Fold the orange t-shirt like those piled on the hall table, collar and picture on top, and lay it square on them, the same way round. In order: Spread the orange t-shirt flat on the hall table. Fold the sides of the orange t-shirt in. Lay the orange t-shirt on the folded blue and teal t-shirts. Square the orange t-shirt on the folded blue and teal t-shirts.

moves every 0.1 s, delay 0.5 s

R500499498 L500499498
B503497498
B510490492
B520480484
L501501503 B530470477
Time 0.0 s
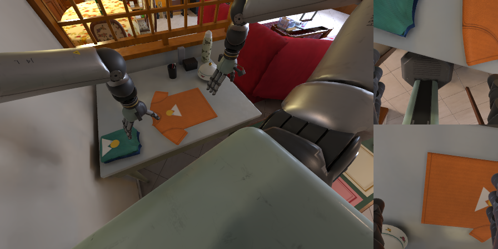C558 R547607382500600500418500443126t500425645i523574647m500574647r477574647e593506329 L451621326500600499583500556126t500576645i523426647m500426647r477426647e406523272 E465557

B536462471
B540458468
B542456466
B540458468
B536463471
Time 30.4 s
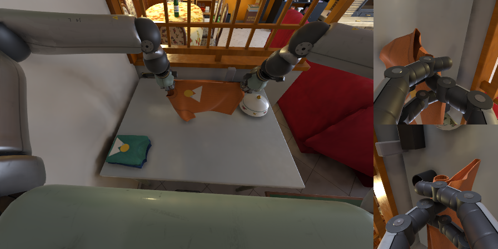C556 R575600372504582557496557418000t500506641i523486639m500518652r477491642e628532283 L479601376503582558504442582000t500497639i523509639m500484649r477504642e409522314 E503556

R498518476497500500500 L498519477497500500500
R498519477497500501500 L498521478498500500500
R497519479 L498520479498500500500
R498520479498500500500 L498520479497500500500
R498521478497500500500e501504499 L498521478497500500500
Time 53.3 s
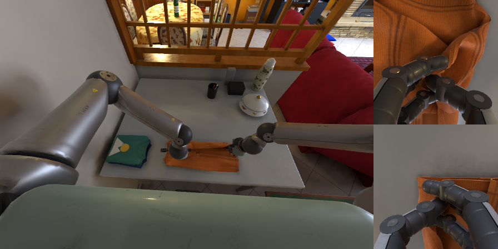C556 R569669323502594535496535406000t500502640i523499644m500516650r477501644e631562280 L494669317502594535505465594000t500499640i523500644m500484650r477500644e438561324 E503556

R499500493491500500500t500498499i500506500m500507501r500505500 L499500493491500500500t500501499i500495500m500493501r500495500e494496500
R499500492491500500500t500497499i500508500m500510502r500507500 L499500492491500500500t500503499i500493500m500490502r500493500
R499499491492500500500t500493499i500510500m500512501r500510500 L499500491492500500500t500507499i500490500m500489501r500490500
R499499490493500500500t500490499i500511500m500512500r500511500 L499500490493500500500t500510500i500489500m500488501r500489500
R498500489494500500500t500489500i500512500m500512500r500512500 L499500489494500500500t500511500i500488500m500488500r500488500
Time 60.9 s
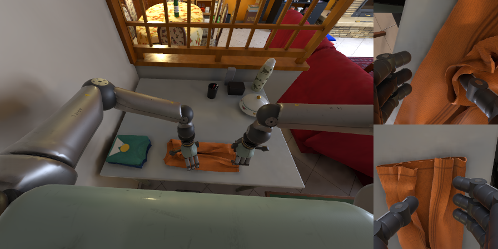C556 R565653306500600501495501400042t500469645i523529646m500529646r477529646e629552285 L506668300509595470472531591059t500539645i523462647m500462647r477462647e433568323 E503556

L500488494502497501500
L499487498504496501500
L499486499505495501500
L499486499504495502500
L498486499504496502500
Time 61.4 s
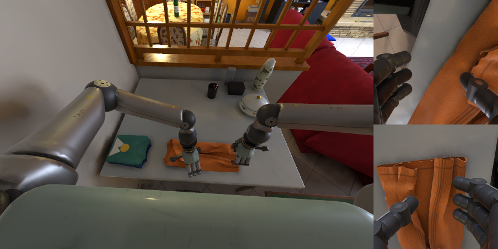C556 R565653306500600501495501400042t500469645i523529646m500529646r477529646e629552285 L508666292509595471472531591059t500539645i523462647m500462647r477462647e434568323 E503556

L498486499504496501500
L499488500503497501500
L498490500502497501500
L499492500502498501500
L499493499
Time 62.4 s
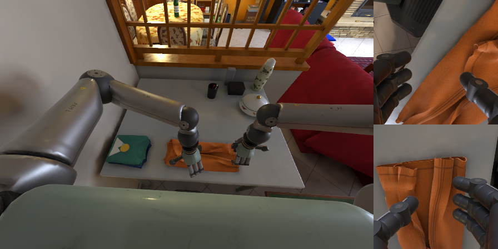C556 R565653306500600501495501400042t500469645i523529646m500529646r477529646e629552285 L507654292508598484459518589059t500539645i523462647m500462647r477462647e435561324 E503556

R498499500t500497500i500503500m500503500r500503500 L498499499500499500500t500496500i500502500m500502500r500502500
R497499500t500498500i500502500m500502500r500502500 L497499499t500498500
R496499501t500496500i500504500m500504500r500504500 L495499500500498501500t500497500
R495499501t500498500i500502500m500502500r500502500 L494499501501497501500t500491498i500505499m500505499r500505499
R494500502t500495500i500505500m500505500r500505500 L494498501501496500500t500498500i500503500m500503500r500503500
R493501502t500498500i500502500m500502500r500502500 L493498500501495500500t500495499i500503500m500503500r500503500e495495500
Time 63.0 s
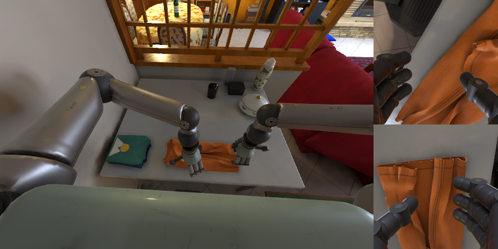C556 R565653306500600501495501400044t500468645i523530646m500530646r477530646e628552286 L507653292508598484458518589058t500539645i523463647m500463647r477463647e435560324 E503556

R492501503t500495500i500504500m500504500r500504500 L492498501501494501500t500501500i500501500m500501500r500501500e495491501
R492501503t500498500i500501500m500501500r500502500 L491498502502494502500t500497500i500501500m500501500r500501500e496491501
R492502503t500495500i500504500m500505500r500505500 L490498501501494501500t500492499i500504500m500504500r500504500e494495499
R493503503t500498500i500502500m500502500r500502500 L490498501501494501500t500498500i500503500m500503500r500503500e492498499
R493503502t500495500i500505500m500505500r500504500 L490499502501493501500t500498500i500502500r500502500e493498499
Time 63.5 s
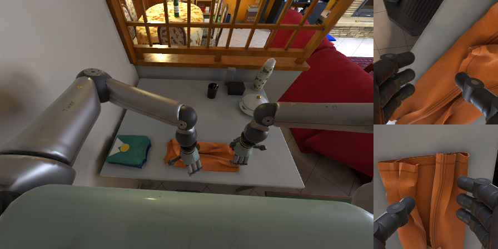C556 R563653307500600501495501400053t500464645i523535646m500535646r477534646e626553288 L505652293507599486452516586049t500533645i523467646m500467647r477467647e433559324 E503556

R494503502499500500500t500498500i500502500m500501500r500501500 L491499502502493501500t500494499i500504499m500504499r500504499
R495503502t500495500i500505500m500504500r500504500 L491498501502494501500t500500501i500503500m500502500r500503500
R495504502t500498500i500501500m500501500r500502500 L490498501501494501500t500496500m500503500
R496504502t500496500i500504500m500505500r500505500 L490498502501494501500t500501501i500500501m500500501r500500501e494495499
R497504501t500499500i500501500m500502500r500502500 L491498501501494502500t500499500i500501500m500501500r500501500e498493500
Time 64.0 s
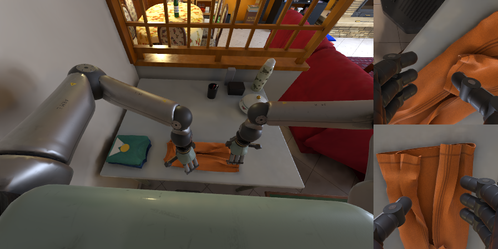C556 R559655309500600500495500400060t500460645i523538646m500538646r477538646e623554292 L500652294506599489441513580041t500529644i523470646m500470647r477470647e430556324 E503556

R497505501t500496500i500504500m500505500r500504500 L491498501501494502500t500502500i500502500m500501500r500502500e497493500
R498506501t500498500i500501500m500501500r500501500 L491498502502494501500t500501500
R498507501t500495500i500505500m500504500r500504500 L491499501502493501500
R498507501t500498500i500501500m500501500r500501500 L491498501501493501500
R498508500t500496500i500504500m500504500r500504500 L490498502501494501500e493494499
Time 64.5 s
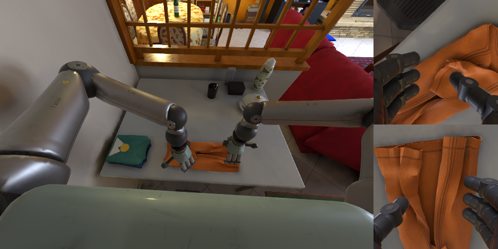C556 R557658311500600499495499400069t500456645i523542646m500543646r477543646e621555294 L495651296505600492432509573036t500526645i523472647m500473647r477472647e427554324 E503556

R498509500t500499500i500501500m500501500r500501500 L491498501501494501500e495490500
R499509500t500496500i500505500m500504500r500505500 L491498501501494501500
R499507500t500499500i500501500m500501500r500501500 L491498501501494501500
R499507500t500496500i500504500m500504500r500504500e497501502 L491499502502494502500
R500507499t500493500i500506500m500507500r500506500 L491499501502494502500
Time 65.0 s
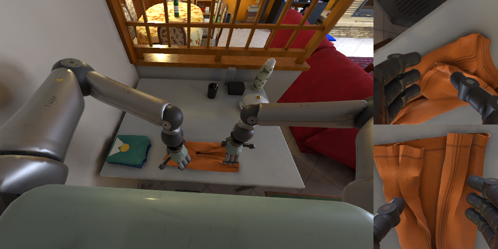C556 R556662312500600499495499400076t500453645i523546646m500546646r477546646e619558295 L490650297504600495423506564036t500527645i523474646m500473647r477474647e424551323 E503556

R500506499t500490500i500510500m500510500r500510500 L492499501501494501500
R499506499t500488500i500511500m500511500r500511500 L493499501501495501500e497493500
R499504499t500488500i500512500m500511500r500511500 L494498501501496501500e501489500
R499503499t500490500m500508500r500508500 L495498500501497500500e501491500
R500502499r500505500 L496499499500497500500e500495499
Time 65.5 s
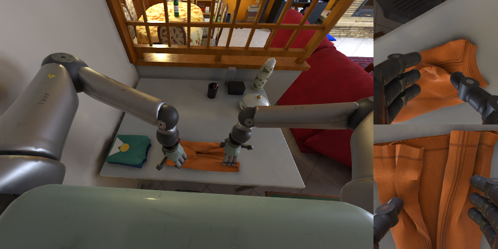C556 R556667312500600499495499400085t500448645i523551646m500551647r477551647e618560296 L486650299501600498416502555036t500527645i523474646m500473647r477474647e422549323 E503556

R500501499
Rm500501500 L498499500500499500500
hold
R499499499
hold
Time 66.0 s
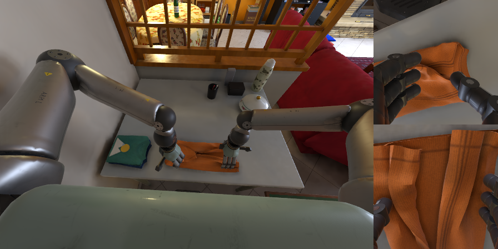C556 R556670312500600499495499400114t500434645i523565647m500565647r477565647e618562296 L482650300500600500412500548036t500527645i523474646m500473647r477474647e421545323 E503556

Rt500503500i500498500m500499500r500499500
R499499499501500500500i500499500
Rt500510502i500495501m500495501r500495501
Rt500502500i500498500m500498500r500498500
R500500498t500502500i500499500
Rt500509501i500494501m500495501r500495501
Rt500498499i500500499m500500499r500500499
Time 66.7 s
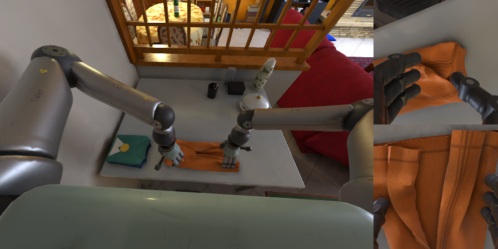C556 R556669312500600500495500400114t500433645i523564647m500566647r477566647e618562296 L482649300500600499412500547036t500527645i523474646m500473647r477474647e420544322 E503556

Rt500499500i500501500m500501500r500501500
Rt500509501i500495501m500495501r500495501
Rt500499499i500499500m500499500r500499500
Rt500503500i500498500m500498500r500498500
Rt500512500i500494500m500494500r500494500
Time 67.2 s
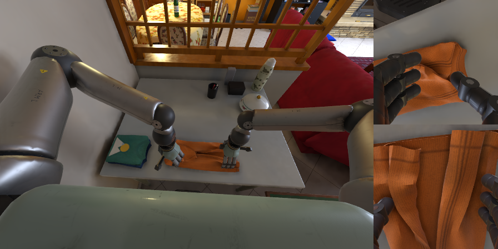C556 R556670312500600500495500400103t500441646i523560647m500561647r477561647e618562295 L482649300500600499412500547036t500527645i523474646m500473647r477474647e421544322 E503556

Rt500499499i500499499m500500499r500499499
Rt500501500i500499500m500499500r500499500
Rt500509499i500494500m500494500r500495500
Rt500498499i500499500m500498500r500498500
Rt500502500i500498500m500498500r500498500
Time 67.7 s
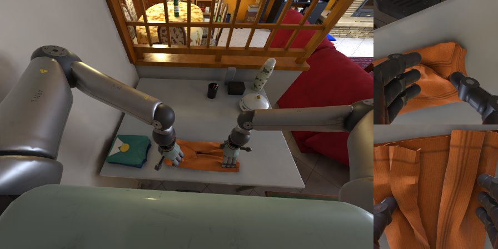C556 R556670312500600500495500400099t500442646i523558647m500559647r477559647e618562295 L482649300500600499412500547036t500527645i523474646m500473647r477474647e421544322 E503556

Rt500494499i500502499m500501499r500501499
Rt500498499i500500499m500500499r500500499
Rm500501500
R499499498t500506500i500496500m500497500r500497500
Rt500501500i500499500m500498500r500498500
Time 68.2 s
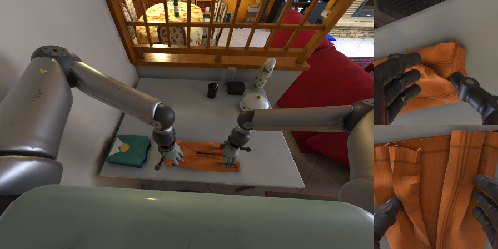C556 R556670312500600500495500400088t500448646i523553647m500554647r477554647e618562295 L482649300500600499412500547036t500527645i523474646m500473647r477474647e421544322 E503556

Rt500503500i500497500r500497500
Rt500499500m500499500
Rt500498500i500499500r500499500
R500499499t500505500i500496500m500496500r500496500
Rt500501500i500499500m500498500r500498500
Rt500502500i500498500r500498500
Ri500501500m500499500
Ri500498500m500498500r500497500
Ri500499500m500499500r500499500
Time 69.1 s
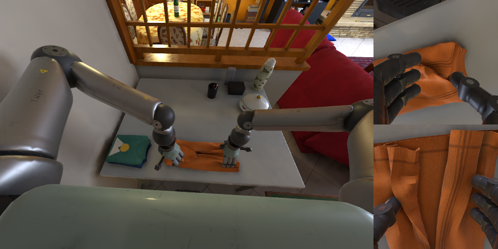C556 R556670311500600500495500400086t500448645i523550646m500551647r477550646e618562295 L482649300500600499412500547036t500527645i523474646m500473647r477474647e421544322 E503556

Rt500506500i500495500m500496500r500496500
Rt500501500i500498500m500498500r500499500
Rt500502500i500498500m500498500r500498500
Rt500508500i500495500m500495500r500495500
Rt500513499i500493500m500493500r500492500
Rt500523497i500488500m500488500r500487500
R499499498t500526495i500485499m500485499r500484499
Rt500518497i500486499m500486499r500486499
Rt500508499i500489499m500490499r500490499
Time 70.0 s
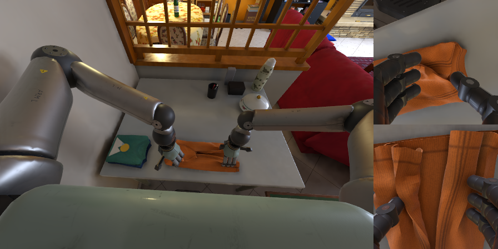C556 R556669311500600500495500400078t500452645i523545646m500547646r477546646e618562295 L482649300500600499412500547036t500527645i523474646m500473647r477474647e421544322 E503556

Ri500493500m500493500r500494500
Rt500496501i500500501m500499500r500500501
Rt500488503i500508501m500507501r500508501
Rt500483503i500513501m500512501r500513501
Rt500485502i500512501
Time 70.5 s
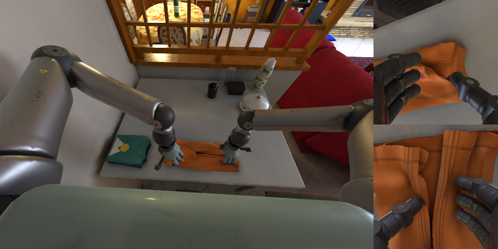C556 R556669311500600500495500400033t500478642i523528645m500529646r477527646e618562295 L482649300500600499412500547036t500527645i523474646m500473647r477474647e421544322 E503556

Ri500507500
hold
hold
Rt500502500i500498500m500498500r500498500
R500499498t500503500i500498500r500498500
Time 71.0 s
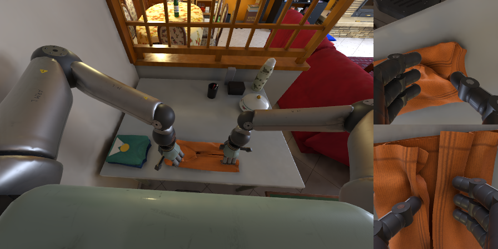C556 R556669311500600500495500400048t500468645i523533647m500534647r477533647e618562295 L482649300500600499412500547036t500527645i523474646m500473647r477474647e421544322 E503556

Rt500509499i500496500m500496500r500496500
Rt500501500i500499500m500499500r500499500
Rt500501500i500499500m500499500r500499500
R499500499t500501500r500499500
Rt500506499i500497499m500497499r500497499
Rt500501500i500499500m500499500r500499500
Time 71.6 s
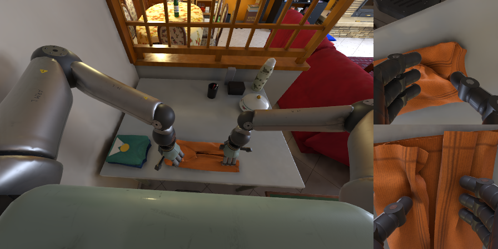C556 R556669311500600500495500400055t500463645i523536647m500536647r477536647e618562295 L482649300500600499412500547036t500527645i523474646m500473647r477474647e421544322 E503556

Rt500502500i500496500m500496500r500496500
Rt500507499i500496500m500496500r500496500
Rt500517496i500491499m500491499r500491499
Rt500524492i500488497m500488497r500487497
Rt500520494i500489498m500488498r500488498
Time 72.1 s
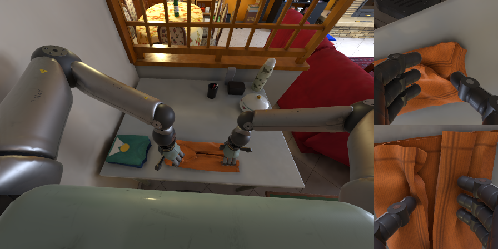C556 R556670311500600500495500400047t500468644i523533646m500533646r477533646e618562295 L482649300500600499412500547036t500527645i523474646m500473647r477474647e421544322 E503556

R500499498t500510498i500492499
Rt500501502i500496501
Rt500496504m500499501r500499501
R499499499i500500501
Rt500495502m500501501r500501501
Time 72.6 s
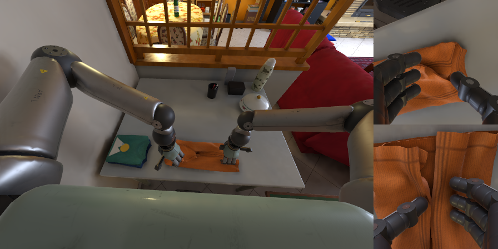C556 R556670311500600500495500400015t500488639i523521644m500521644r477520644e618562295 L482649300500600499412500547036t500527645i523474646m500473647r477474647e421544322 E503556

Rt500492502i500502501m500502501r500502501
Rt500493503i500501501m500501501r500501501
Rt500497502i500502501m500502501r500501501
R500499498t500504500i500498500m500499500r500498500
Rt500511497i500495499m500496499r500495499
Rt500511496i500494498m500494498r500494498
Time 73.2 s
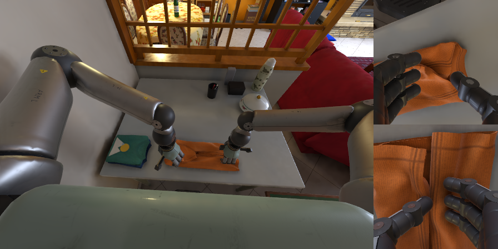C556 R556669311500600500495500400015t500485642i523518646m500518645r477518646e618562295 L482649300500600499412500547036t500527645i523474646m500473647r477474647e421544322 E503556

Rt500507498i500496499m500496499r500496499
R499499499t500501500i500499500m500498500r500499500
R499497499t500498502m500500501
R499494499t500496502i500501501m500501501r500501501
R499490500
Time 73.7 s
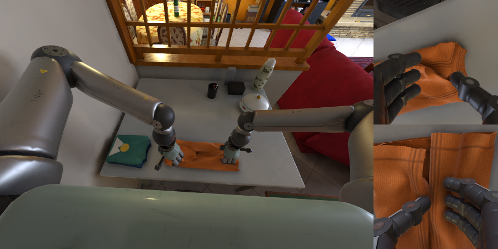C556 R556669310500600500495500400009t500489642i523516645m500516645r477515645e618562295 L482649300500600499412500547036t500527645i523474646m500473647r477474647e421544323 E503556

R499486500t500492502i500502501m500502501r500502501
R497483501t500491502i500503501m500503501r500503501
R496484502
R497491500
Rt500498500r500501500
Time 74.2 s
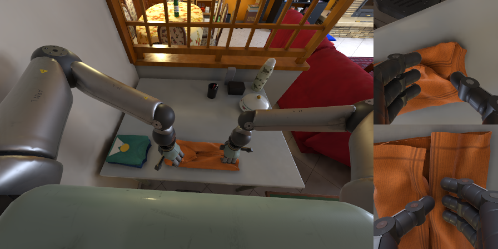C556 R556667310500600500495500400009t500489643i523515646m500515646r477515646e619561295 L482649300500600499412500547036t500527645i523474646m500473647r477474647e421544322 E503556

hold
R499498500t500498500i500502500m500502500r500502500
R497496501500498500500t500495500i500506500m500506500r500506500
R495492504500496500500t500492500i500508500m500508500r500508500
R491488507500493500500
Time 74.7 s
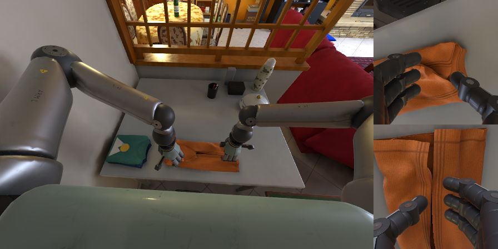C556 R555661311500600500495500400019t500481645i523518647m500518647r477518647e619558295 L482649300500600499412500547036t500527645i523474646m500473647r477474647e421544323 E503556

R488486509500491500500
R486485511500490500500
R485485512500490500500
R484487513500489500500
R483490513500488500500
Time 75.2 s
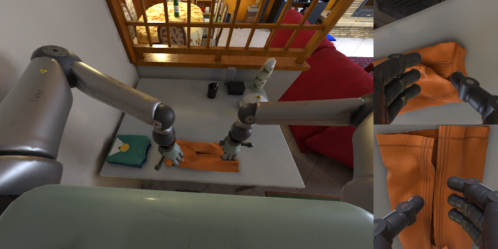C556 R553658313500600500501500400033t500474645i523525647m500525647r477525647e617556297 L482649300500600499412500547036t500527645i523474646m500473647r477474647e420544323 E503556

R483492513500486500500e479486515
R483493513500484500500e478480515
R481493513500482500500
R481494512500482500500
R481495513501482500500
